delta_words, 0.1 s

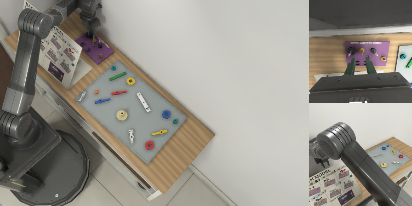R -201 1406 1003, 1 100 0, 76 0 -64, 30. Base. Camera 2376, 10 92 37, 99 -11 0

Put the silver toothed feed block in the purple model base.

R right 35 down 2 near 42 ccw 2 B500500500
